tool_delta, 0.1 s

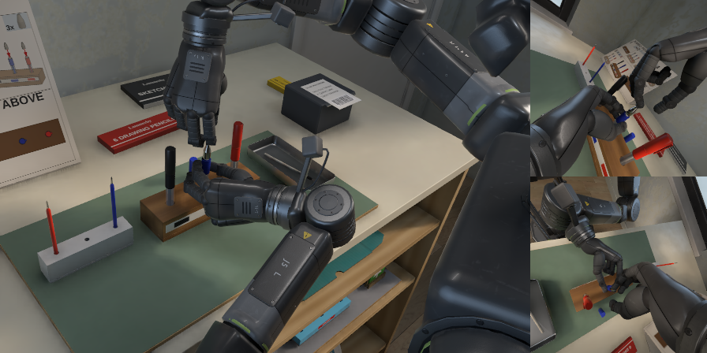R -37 414 661, 7 92 39, -17 39 -91, 19, tips 15 30 124, 24 64 125, 6 64 126, -10 40 66, -22 39 59. L -38 484 650, -47 21 86, 87 -1 49, 8, tips 15 -34 124, 24 -56 125, 6 -59 125, -10 -42 56, -22 -42 50. Base. Camera 1376, 7 60 80, 99 -12 0

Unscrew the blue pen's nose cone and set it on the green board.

R504503500488520556500t500500500i499500500m500501500r500500500l500500500 L500500500500500500492t502483494i499510496m499507497r500500500l500500500 B500500500
